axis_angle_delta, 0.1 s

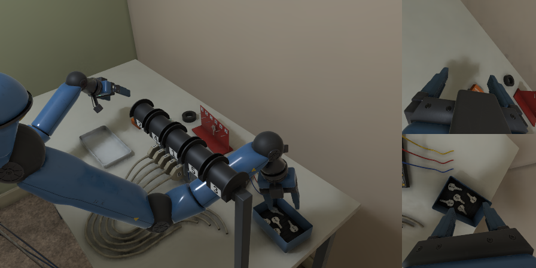R 484 -643 107, 13 -23 -97, 23 -94 25, 63. L 741 146 120, 74 -8 -67, 19 -93 31, 94. Camera -180 -774 887, 68 39 -62, 46 -88 -5

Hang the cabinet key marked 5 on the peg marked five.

right position: 0.3 -0.1 -0.3; rotation: -0.21 0.84 0.49 20.3; gripper: 3.0
left position: 0.0 0.0 0.0
